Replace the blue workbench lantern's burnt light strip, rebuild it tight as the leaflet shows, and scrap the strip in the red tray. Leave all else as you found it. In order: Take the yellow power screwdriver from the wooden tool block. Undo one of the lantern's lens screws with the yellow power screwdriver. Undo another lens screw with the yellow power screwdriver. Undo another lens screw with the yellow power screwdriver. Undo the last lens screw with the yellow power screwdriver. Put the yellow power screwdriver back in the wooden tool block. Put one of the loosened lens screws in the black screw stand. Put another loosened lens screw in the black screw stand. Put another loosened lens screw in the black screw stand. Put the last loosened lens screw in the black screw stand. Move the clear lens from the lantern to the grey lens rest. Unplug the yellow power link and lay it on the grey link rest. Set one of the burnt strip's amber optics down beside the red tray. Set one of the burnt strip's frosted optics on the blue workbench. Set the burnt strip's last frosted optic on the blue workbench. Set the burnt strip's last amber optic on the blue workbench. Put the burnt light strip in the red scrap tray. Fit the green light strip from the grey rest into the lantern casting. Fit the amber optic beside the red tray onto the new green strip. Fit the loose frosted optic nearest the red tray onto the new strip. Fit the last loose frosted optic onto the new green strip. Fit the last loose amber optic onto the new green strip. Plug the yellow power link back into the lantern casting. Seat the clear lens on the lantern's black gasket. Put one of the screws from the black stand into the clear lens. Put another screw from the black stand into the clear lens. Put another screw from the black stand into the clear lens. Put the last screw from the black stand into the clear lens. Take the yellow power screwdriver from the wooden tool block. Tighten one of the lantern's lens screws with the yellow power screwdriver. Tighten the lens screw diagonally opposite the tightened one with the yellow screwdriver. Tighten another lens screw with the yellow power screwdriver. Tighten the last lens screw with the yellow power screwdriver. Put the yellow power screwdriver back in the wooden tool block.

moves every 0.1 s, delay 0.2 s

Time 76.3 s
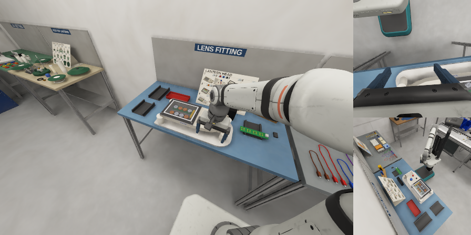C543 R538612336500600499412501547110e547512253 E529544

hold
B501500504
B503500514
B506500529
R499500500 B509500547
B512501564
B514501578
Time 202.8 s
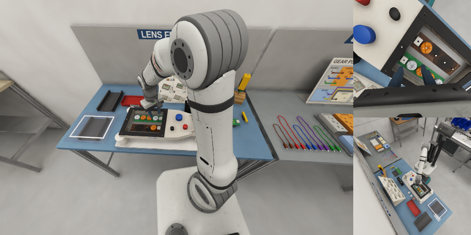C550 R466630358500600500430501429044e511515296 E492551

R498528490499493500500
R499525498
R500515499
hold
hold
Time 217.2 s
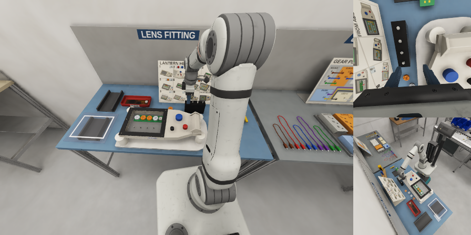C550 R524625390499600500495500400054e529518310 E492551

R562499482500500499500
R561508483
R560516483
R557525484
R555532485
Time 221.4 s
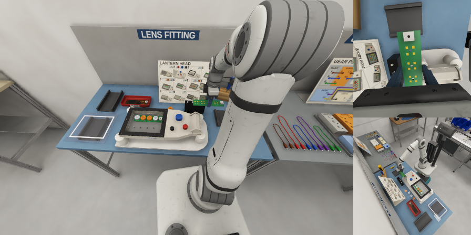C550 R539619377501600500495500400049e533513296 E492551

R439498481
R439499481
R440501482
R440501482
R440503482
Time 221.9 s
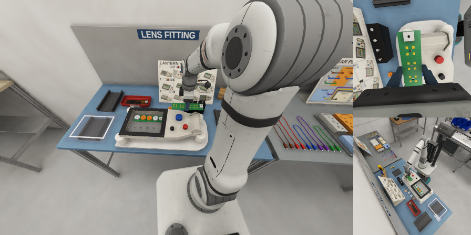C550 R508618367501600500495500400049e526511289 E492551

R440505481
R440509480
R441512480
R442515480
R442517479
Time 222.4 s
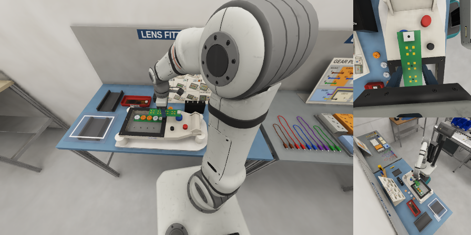C550 R476621357502600500495500400049e518512290 E492551

R450522481
R461528486
R477531492
R490529496
R498520499
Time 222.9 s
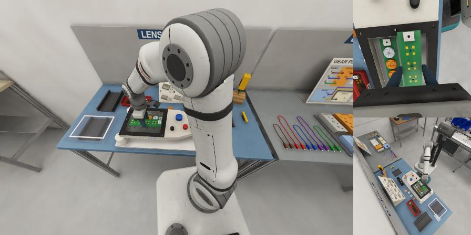C550 R454633349501600500495500400049e505517297 E492551

R500508500500500501500
hold
hold
hold
R501501500
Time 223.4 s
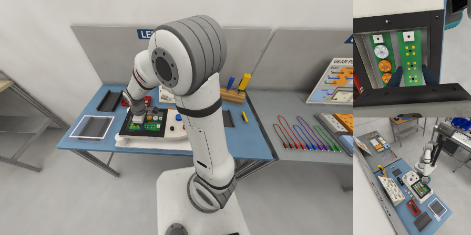C550 R453639348500600500495500400049e503518299 E492551

R501502500500500499500
R501503500
R500503500
R500504500
R500504500
R500504500
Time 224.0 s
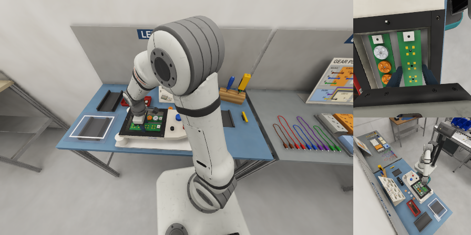C550 R453640348501600500495500400049e502518300 E492551

R500504499
R500504499
R500504500
R500503500
hold
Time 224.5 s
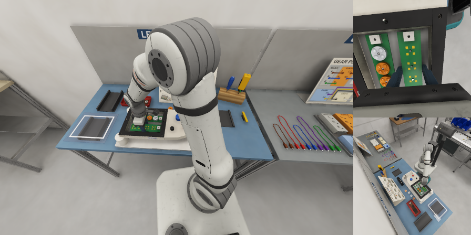C550 R453642348501600500495500400049e501519301 E492551

R500500500
hold
R500500500500500500514
R500500500500500500506
hold
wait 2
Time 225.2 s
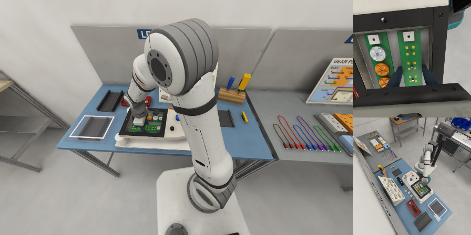C550 R453643348501600500495500400055e500519301 E492551

R500493500
R500483500
R499474505500505500500
R498470513500512500500
R496477524500521500500
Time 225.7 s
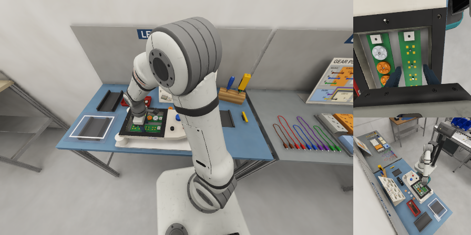C550 R453638349501600500494500400055e503518299 E492551

R494489532500528500500
R492498536500532500500
R492500537500533500500
R493500537500533501500
R493500537500533501500
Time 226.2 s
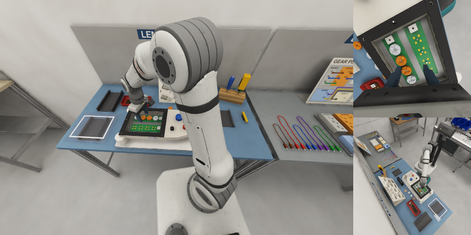C550 R450631363501600500451500413055e501521306 E492551

R493500537501533500500
R493500537501533500500
R493499536501533500500
R493500536500532500500
R493506536500531501500
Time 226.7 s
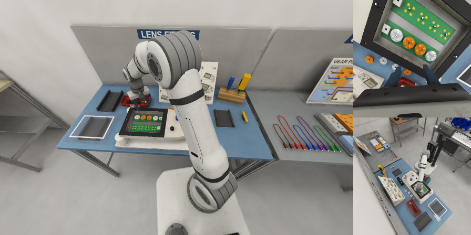C550 R446631383501600500410501457055e495529318 E492551

R493517534501530501500
R495533525501522500500
R497549512500511500500
R499550503
R500540500
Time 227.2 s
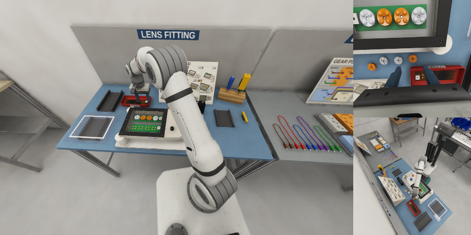C550 R443641399501600500400501504055e489541331 E492551

R500523499
hold
hold
hold
R500501500500500500492
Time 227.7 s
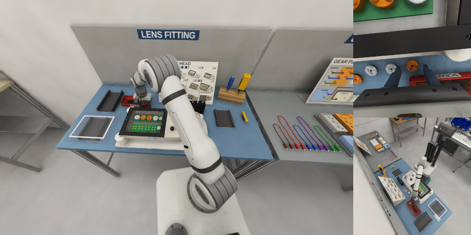C550 R443655399501600500400501505055e487546334 E492551

R500506501
R500511501
R500513501501500500495
R501511500
R501506499500500500500
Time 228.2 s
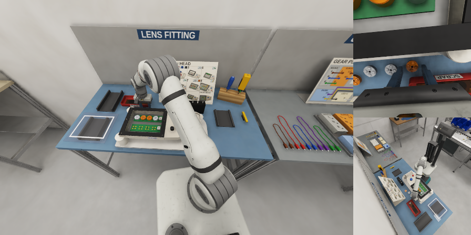C550 R443658399501600500400501505044e486547335 E492551

R500502500
hold
hold
R500499500500500500493
hold
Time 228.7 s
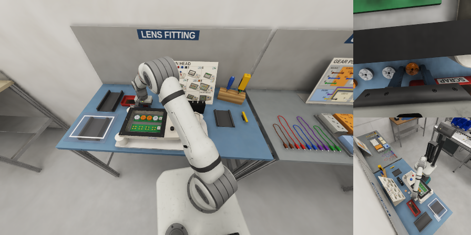C550 R443661399501600500400501505043e486548336 E492551

hold
R500500500500500500493
R500500500500500500493
hold
R500498500500500500493
R500489500
R500476499
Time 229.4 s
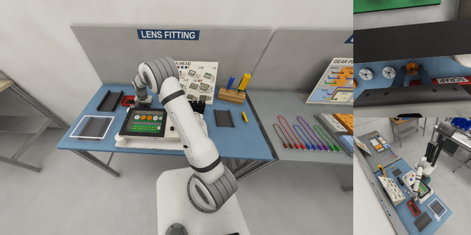C550 R443661399501600500400501505033e486548336 E492551

R501459499
R500447498500499500500
R499442491500495500500
R497447480500489500500
R495466465500479500500
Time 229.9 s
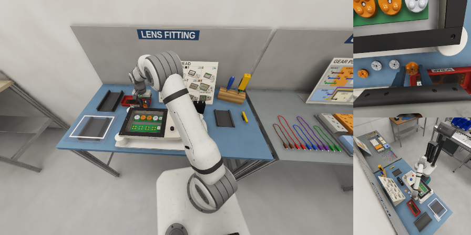C550 R443642399500600500400500504033e491539329 E492551

R493487453499472499500
R492498447499468499500
R492500446500468500500
R493500446500468500500
R492500447499468500500
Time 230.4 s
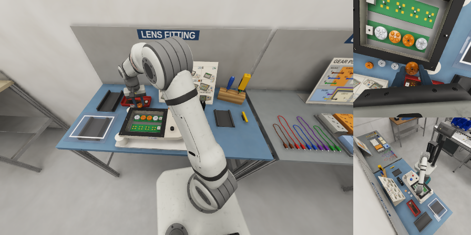C550 R440630377501600500408501460033e494526312 E492551

R492504449499469500500
R493510454499472500500
R496518470500482500500
R498522487500492500500
R500516497
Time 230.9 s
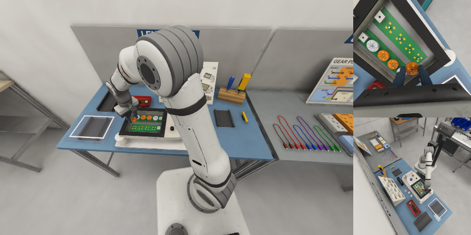C550 R436633352500600500442500418033e494521301 E492551

R500505499
R500499499500500500500
R500499500
hold
R500503500
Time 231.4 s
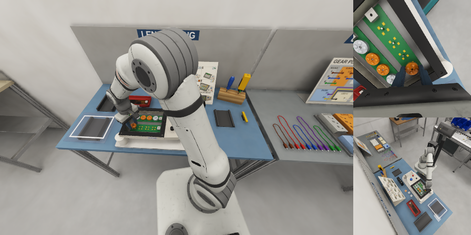C550 R436638349500600500446500416033e493522302 E492551

R499506500
R499508500
R500507500
R500507500
R500507500
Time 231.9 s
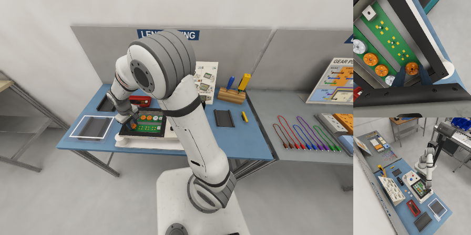C550 R436641350500600500445500416033e492523303 E492551

R500505500
hold
hold
R500501499
R500499499
R500498499
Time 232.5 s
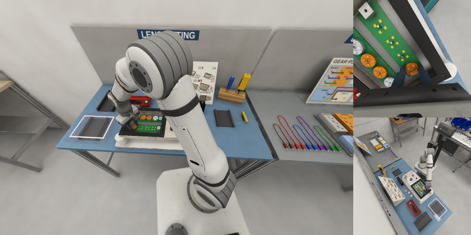C550 R435642350500600500445500416033e491524303 E492551

hold
hold
R500500500
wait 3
R500500500500500500514
R500500500500500500511
hold
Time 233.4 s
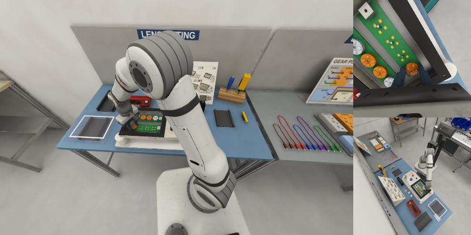C550 R435642350500600500445500416033e491524303 E492551

hold
hold
hold
R500495499
R500484499
R503475504500503500500
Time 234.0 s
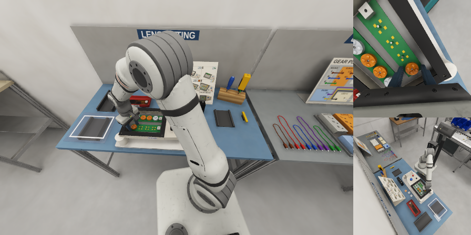C550 R436642350500600500445500416044e491524303 E492551

R508472517500510500500
R515477532500519500500
R520487545500526500500
R523497551500530500500
R523501553500532500500
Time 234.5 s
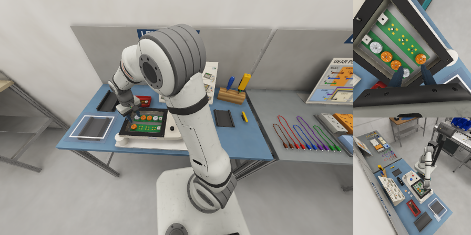C550 R441630362500600500427500432044e497522305 E492551

R524501554500532500500
R524500554500532500500
R523505552500531500500
R521516548501529500500
R517530538501523500500
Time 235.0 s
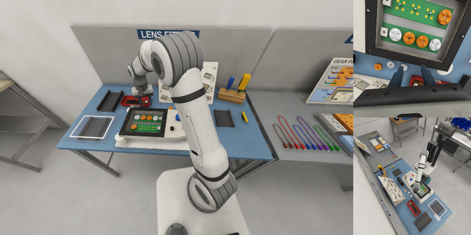C550 R453631390500600499401500484044e499529320 E492551

R509546520501512500500
R502551506
R500542500
R500527499
R500512499
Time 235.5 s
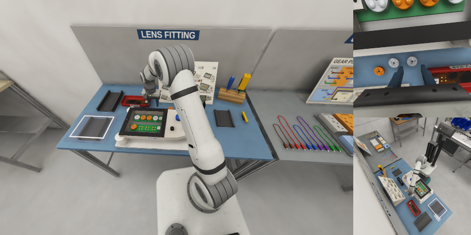C550 R458652400500600500400500506044e496539333 E492551

hold
R500499500500500500500
R500500500
R500503500
R500508499
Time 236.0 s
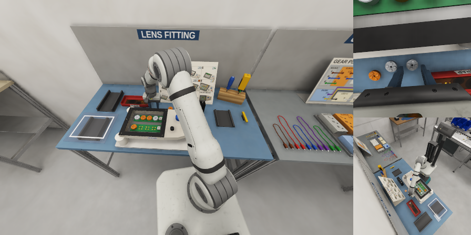C550 R458655400500600500400500505044e495541334 E492551

R500512499
R500512500
R500510500
hold
hold
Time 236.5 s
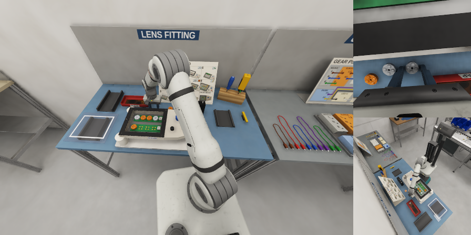C550 R458660400500600500400500505044e494543336 E492551

hold
hold
R500500500500500500493
hold
hold
R500500500500500500493
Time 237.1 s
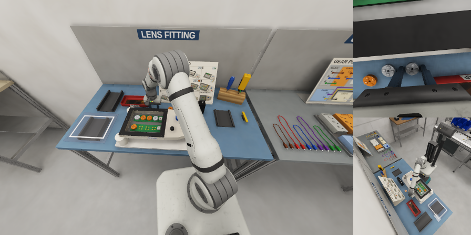C550 R458661400500600500400500505037e494543336 E492551

hold
R500499500500500500493
hold
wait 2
R500491499
R500479499
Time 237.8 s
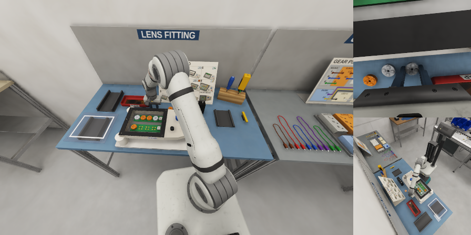C550 R458661400500600500400500505033e494543336 E492551

R500462499
R500449499
R499443492500496500500
R496445483500490499500
R492462468500481499500
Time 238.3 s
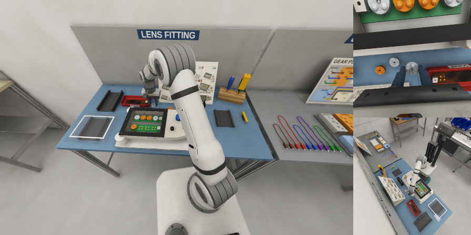C550 R458640399500600500400500503033e498534328 E492551

R489484454499473500500
R487497446499469500500
R486499445499468500500
R486500445500468500500
R487500446500468500500
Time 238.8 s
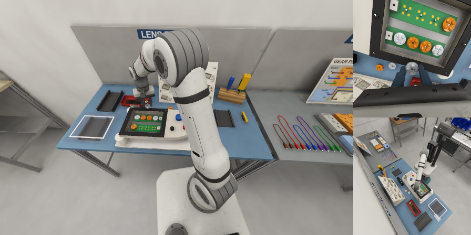C550 R452630376500600500410500457033e500523311 E492551

R487504447499469500500
R488508451499471500500
R491516466499479499500
R496522483500490500500
R499518495500497500500
